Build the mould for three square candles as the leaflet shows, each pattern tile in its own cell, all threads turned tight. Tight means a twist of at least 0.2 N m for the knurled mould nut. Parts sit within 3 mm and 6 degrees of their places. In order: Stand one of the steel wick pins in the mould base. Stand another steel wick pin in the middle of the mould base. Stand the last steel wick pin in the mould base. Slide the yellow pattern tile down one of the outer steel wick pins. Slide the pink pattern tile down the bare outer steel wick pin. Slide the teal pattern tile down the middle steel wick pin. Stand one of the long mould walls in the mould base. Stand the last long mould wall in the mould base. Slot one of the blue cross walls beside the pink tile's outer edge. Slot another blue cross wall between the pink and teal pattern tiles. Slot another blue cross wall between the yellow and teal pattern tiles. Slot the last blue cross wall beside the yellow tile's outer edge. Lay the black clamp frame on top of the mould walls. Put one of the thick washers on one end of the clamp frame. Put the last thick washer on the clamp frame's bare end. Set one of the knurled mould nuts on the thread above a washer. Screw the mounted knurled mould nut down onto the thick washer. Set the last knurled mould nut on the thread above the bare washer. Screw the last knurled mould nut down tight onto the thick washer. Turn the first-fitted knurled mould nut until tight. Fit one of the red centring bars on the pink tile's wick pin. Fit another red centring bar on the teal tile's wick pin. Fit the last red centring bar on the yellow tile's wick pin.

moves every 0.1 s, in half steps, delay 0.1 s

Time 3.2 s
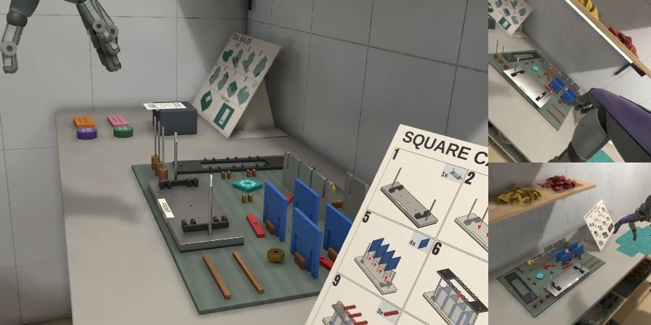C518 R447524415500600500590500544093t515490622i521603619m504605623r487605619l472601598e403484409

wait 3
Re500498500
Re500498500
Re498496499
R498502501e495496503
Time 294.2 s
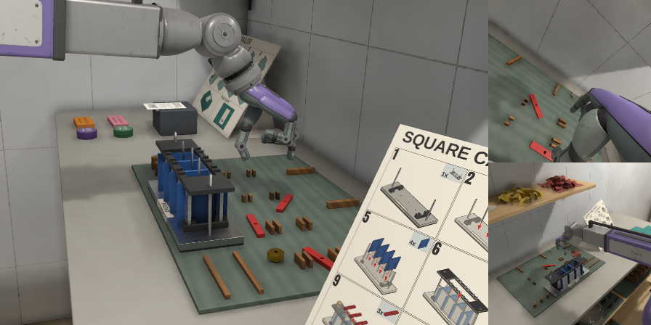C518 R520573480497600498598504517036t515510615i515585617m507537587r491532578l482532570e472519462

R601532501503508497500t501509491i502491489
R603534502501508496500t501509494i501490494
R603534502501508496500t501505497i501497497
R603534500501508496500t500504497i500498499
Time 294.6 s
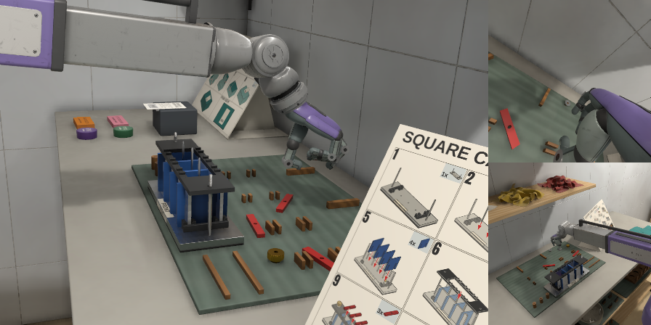C518 R541580480498600499599503512020t517520606i517575606m507537587r491532578l482532570e492526465

R601534501501508496500t500501500i500498500
R597534502501508496500t500505499i501493498m500499498r500499498l500500499
R582532501501508496500t500501500i500499500m499500500r500500499l500500501
R564528500t500503499i500498499l500500501
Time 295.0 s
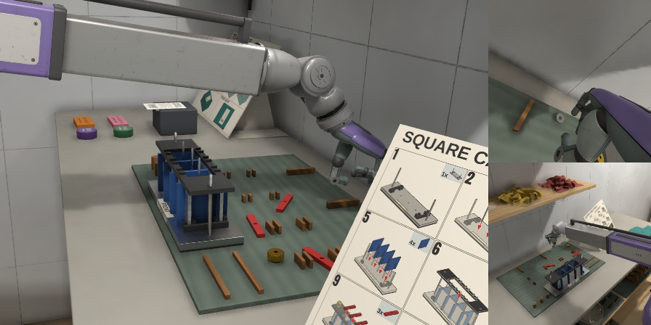C518 R561587481499600500600501507015t517523605i517571604m506536586r491531578l482532569e511533467

R539522500t500500499i499502501m500500501
R519516499500502498500i500501501
R504508499t500499500
hold
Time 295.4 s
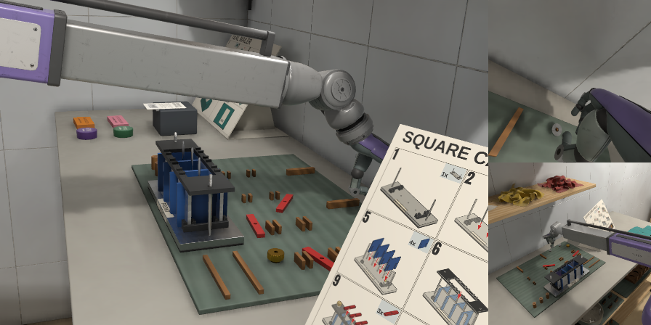C518 R567591481500600500600500505016t517524604i517573605m506536587r491532578l482532570e516537468

hold
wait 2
R499506498
R499516498
R500530500
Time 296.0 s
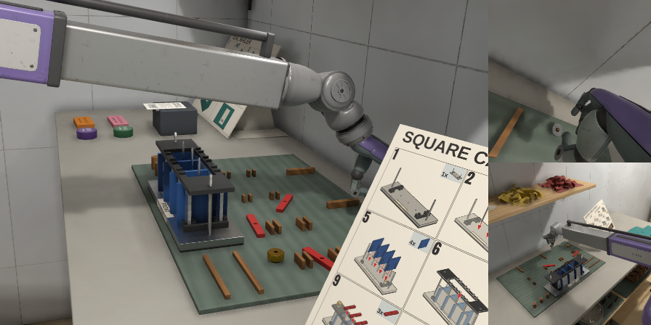C518 R567592481500600500600500505016t517523604i517573606m506536587r491532578l482532570e516538468

R500536500
R500538500
R499532498
R498520500
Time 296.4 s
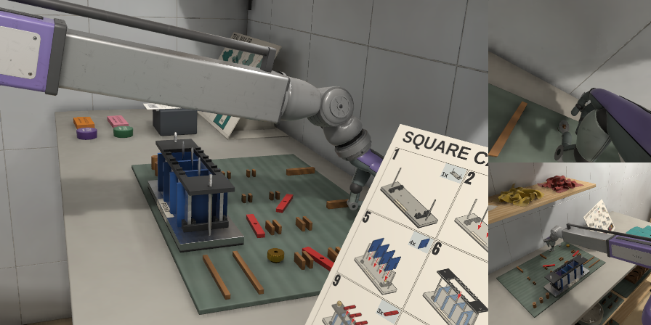C518 R567600481500600500600500505016t517523604i517573606m506536587r491532578l482532570e516545468

R498510500
hold
R499500498
hold
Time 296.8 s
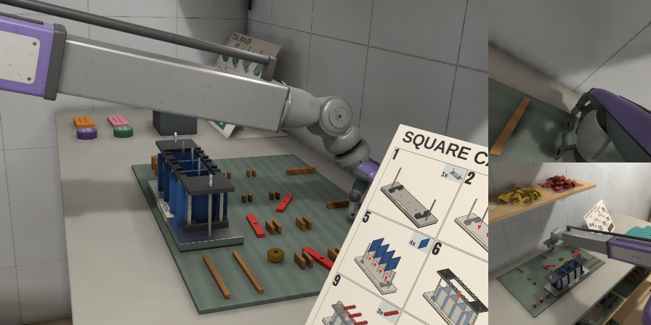C518 R567602481500600500600500505016t517523604i517573606m506536587r491532578l482532570e516546468

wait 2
Rt501503500i500496500
Rt501505500i501495500
Ri501495500
Ri500495499
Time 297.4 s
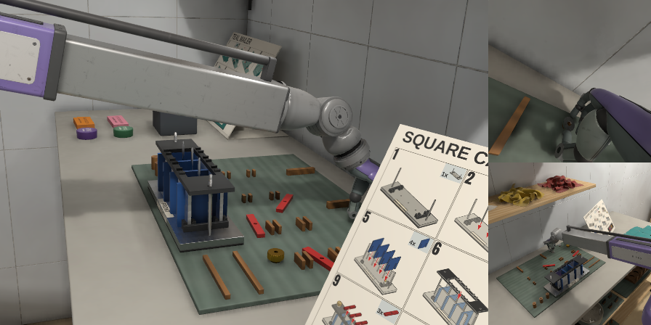C518 R567602481500600500600500505010t517527604i518568606m506536587r491532578l482532570e516546468

Rt500502500i500495499
Ri500495499
Rt500502500i501495499
Rt500503500i501495499
